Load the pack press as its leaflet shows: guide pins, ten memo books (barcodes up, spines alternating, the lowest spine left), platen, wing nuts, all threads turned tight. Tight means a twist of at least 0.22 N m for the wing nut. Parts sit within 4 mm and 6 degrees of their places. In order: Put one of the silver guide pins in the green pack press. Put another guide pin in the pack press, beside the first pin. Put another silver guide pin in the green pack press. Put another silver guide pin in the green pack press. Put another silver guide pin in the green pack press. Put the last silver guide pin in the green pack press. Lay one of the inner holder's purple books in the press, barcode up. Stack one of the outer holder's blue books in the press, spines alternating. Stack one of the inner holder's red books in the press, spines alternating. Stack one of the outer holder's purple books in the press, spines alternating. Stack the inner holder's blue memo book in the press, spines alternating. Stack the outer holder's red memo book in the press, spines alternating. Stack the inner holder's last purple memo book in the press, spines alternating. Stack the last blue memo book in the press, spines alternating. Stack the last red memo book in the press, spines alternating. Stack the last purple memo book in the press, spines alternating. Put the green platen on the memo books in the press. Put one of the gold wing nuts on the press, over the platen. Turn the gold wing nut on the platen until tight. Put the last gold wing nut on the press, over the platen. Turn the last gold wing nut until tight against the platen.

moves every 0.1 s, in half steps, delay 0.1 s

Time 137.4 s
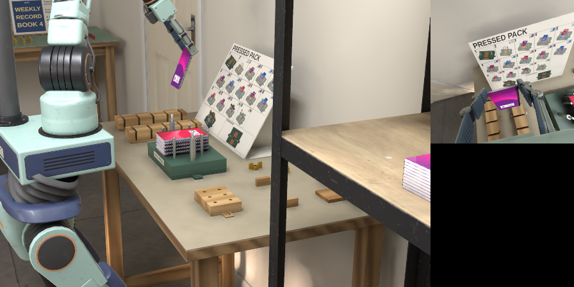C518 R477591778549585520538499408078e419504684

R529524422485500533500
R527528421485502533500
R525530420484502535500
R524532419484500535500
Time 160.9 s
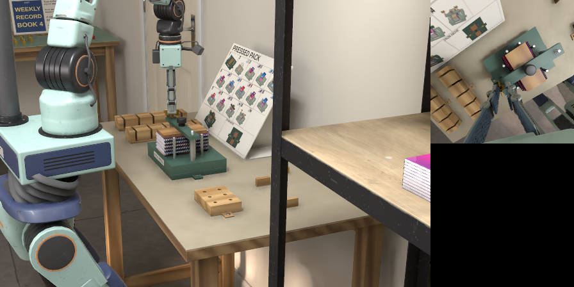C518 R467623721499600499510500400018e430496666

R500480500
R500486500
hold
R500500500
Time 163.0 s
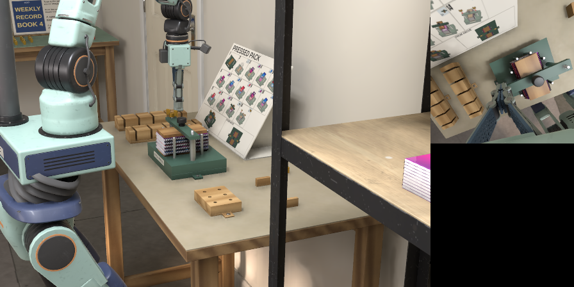C518 R472623723499600500525500403000e434497669

R464500463500492500500
R446500490500490500500
R446500513498490499500
R465500537497490501500
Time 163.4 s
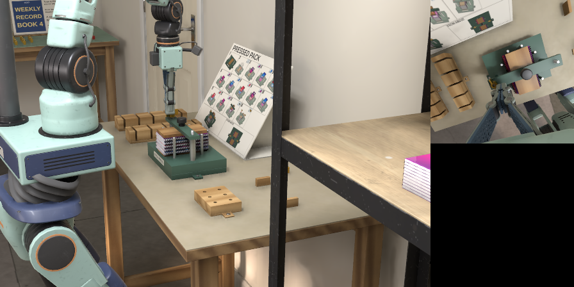C518 R465623717500600500531500405000e431494663

R488502553499492502500
R517502551502492501500
R537502535502490501500
R551500511502490501500
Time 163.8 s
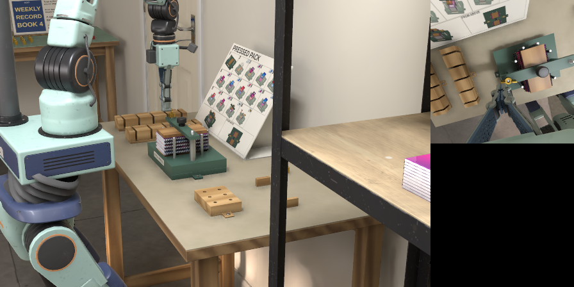C518 R464623726499600499538499407000e431496668

R552500486500490500500
R534500462500492500500
R515500446501492498500
R486502448500490500500
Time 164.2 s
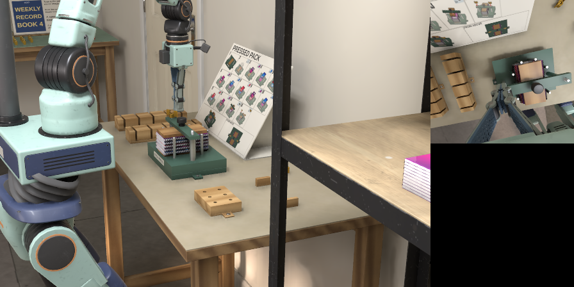C518 R473624720499600500545500411000e435497666

R460500465500490500500
R445500487497490501500
R448500514500492500500
R466500538500492500500
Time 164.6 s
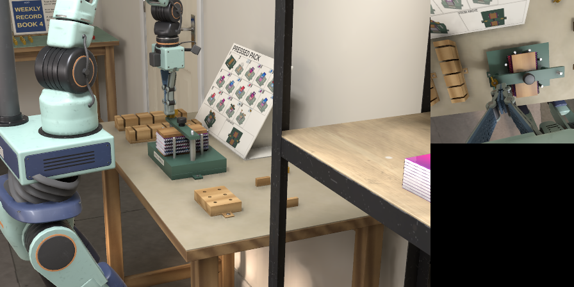C518 R464624717499600500551500414000e431494663

R486500552500490500500
R515502550499490502500
R539502536499490502500e519520532
R552500514503492499500e517512514
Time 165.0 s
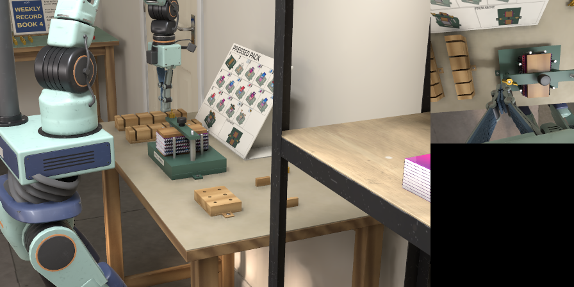C518 R465624727499600499557500418000e433498669

R552500486503492499500
R535500460501492498500
R519500447499490497500
R486500448500490500500
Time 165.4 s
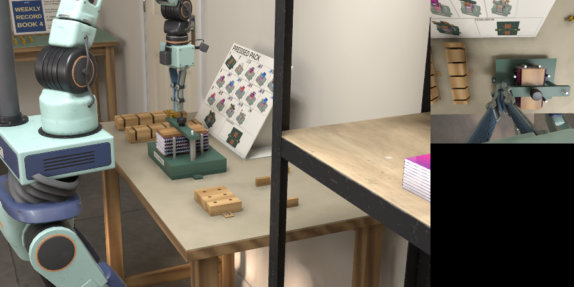C518 R472624722499600500562500421000e435497668

R461500464500492500500
R445502480497492501500
R448500514498490499500
R466502538497490501500
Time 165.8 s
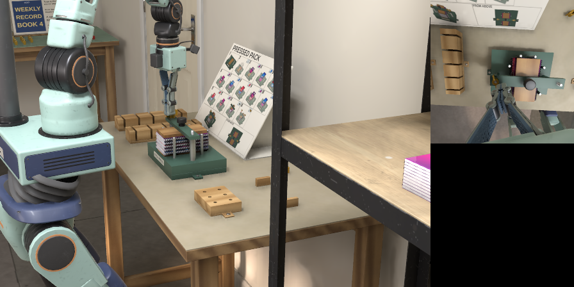C518 R465624717500600500566500425000e432494662

R485500554499490502500
R516500548501490503500
R534500538502492501500
R528490523
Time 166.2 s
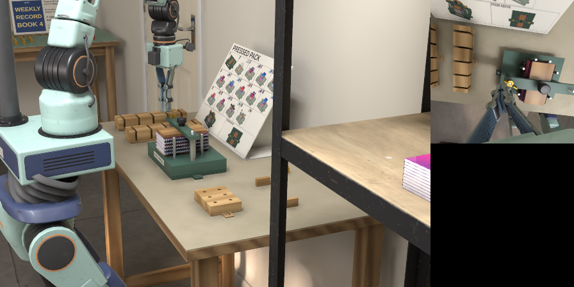C518 R465624727499600499572500431000e434497669

R510480506500498500500
R501482498
hold
hold
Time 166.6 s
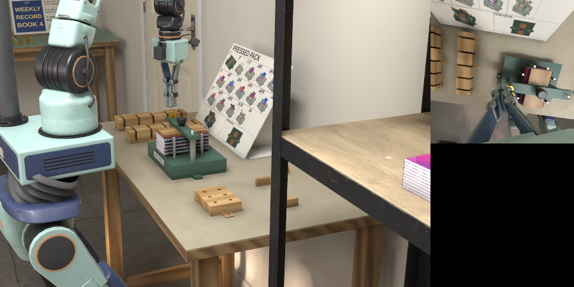C518 R467621728499600499573500432000e434497668

hold
R500500488501492498522
R501500478501482498500
R503500471501478498500
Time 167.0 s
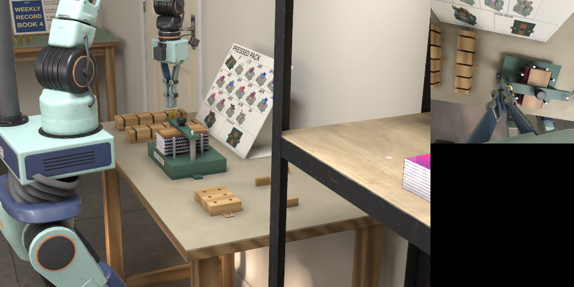C518 R467621726500600499576500435000e434497667

R504504472500480500500
R503512483500488500500
R501520494500494500500
hold
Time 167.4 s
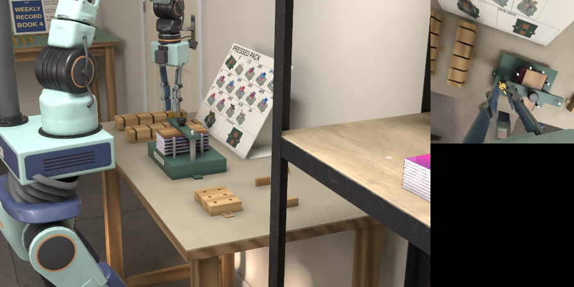C518 R467623722500600500583500445022e434495664

R498504499
hold
R500500500
R502500501500500500478
hold
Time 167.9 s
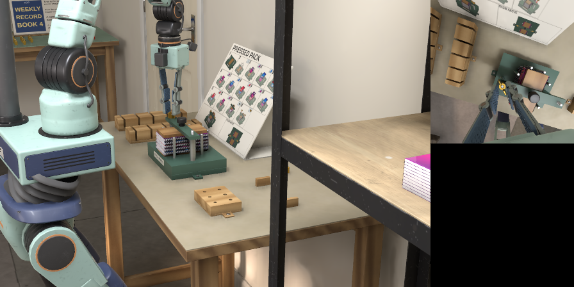C518 R467624722500600500584500445022e434496665

R502500501
hold
hold
hold
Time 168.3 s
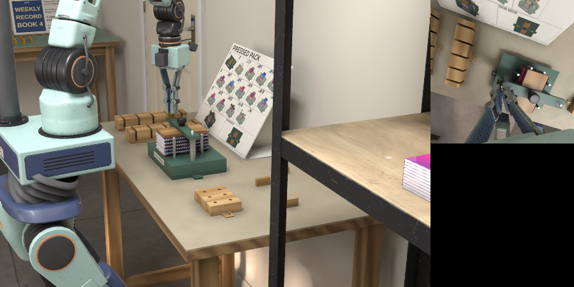C518 R467624722500600500584500445003e435496665

hold
hold
R500500500500508500500
R502500501500544500500
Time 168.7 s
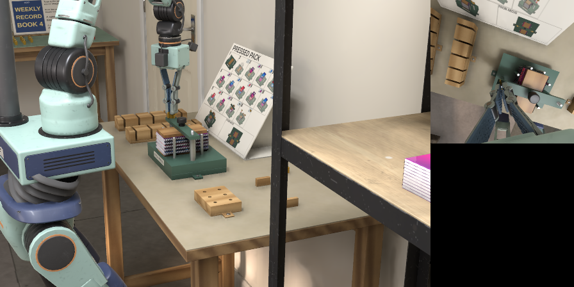C518 R467624722500600500583500445003e435496665

R502500501500582500500
R502500501500596500500
R502500501502600501500
R502500501502602501500
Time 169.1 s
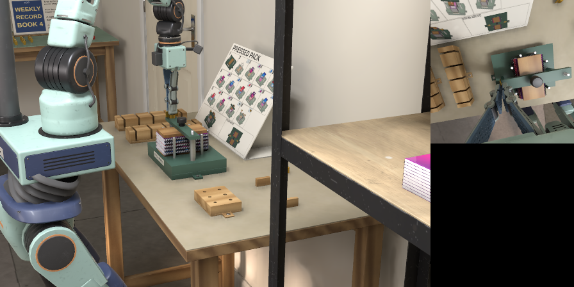C518 R467624722500600500528500404003e432496667

R502500501500602500500
R503500499500602500500
R503498499500602500500
R503498499500602500500
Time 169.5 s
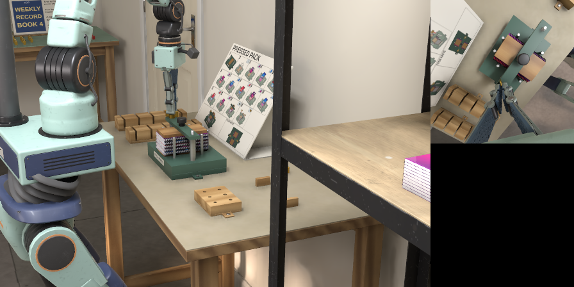C518 R467624722500600500461500408003e429496668

R503498499500602500500
R503498499501600498500
R504498498501596498500
R504498498501582498500
